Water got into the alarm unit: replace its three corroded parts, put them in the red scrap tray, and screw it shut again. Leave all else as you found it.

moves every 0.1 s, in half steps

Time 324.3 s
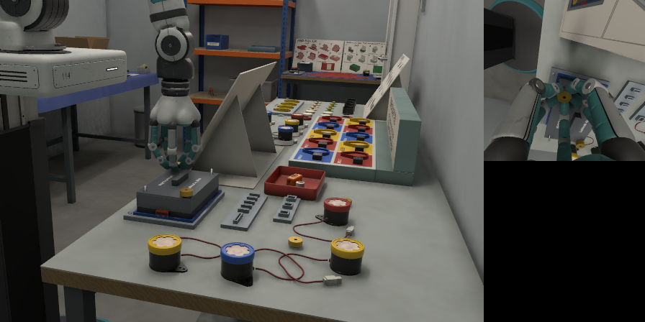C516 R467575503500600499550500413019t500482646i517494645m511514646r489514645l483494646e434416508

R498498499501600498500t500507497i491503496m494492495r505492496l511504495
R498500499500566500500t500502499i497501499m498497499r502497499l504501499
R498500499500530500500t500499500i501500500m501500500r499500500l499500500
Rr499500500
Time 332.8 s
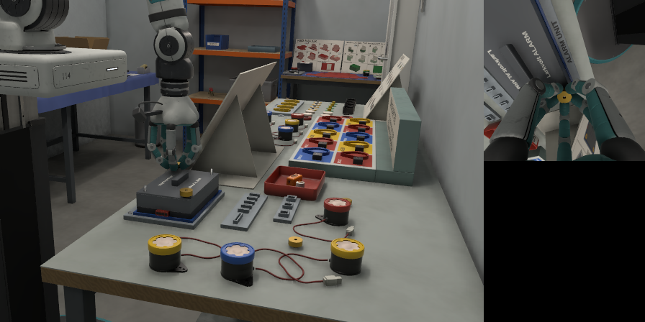C516 R466575503500600500514500599020t500482646i516494645m511514646r490515645l483495645e434416508

R498496499501606498500r507490493
R497496498501606498500
R497498498500606500500
R498498499502608501500
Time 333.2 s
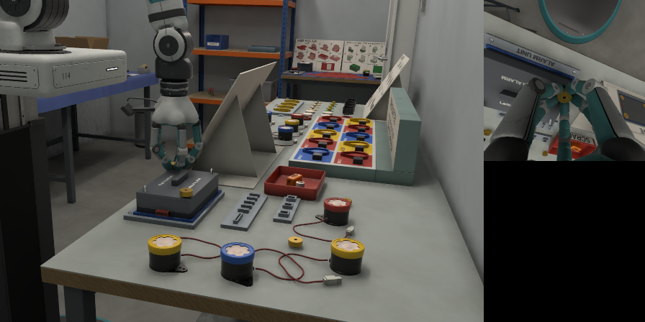C516 R466575502500600500580500561020t500482646i516494645m511514646r489515645l483495645e434416508

R498496499503608499500
R497496498501606498500
R497498498500606500500
R498498499500606500500
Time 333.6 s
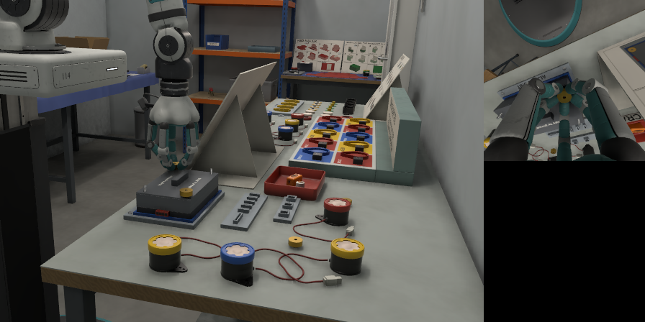C516 R466575502500600500599500487020t500482646i516494645m511514646r489515645l483495645e434416508

R498498499501606498500
R498496499501606498500
R498496499503606499500i490505494m489490492l512501493
R498496499503606499500
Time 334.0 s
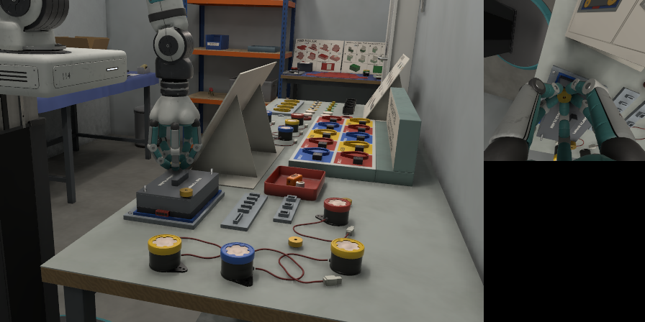C516 R467575503501600500561500421020t500482646i517495645m510514646r489515645l483494645e434416508

R497498498500606500500
R497498498500604500500t500508496i491503496m491491494r506492495l510502495
R498498499500574500500t500503498i496501498m497496497r503497498l504501498
R498496499500536500500t500499500i500499500m501500500r500501500l500501500
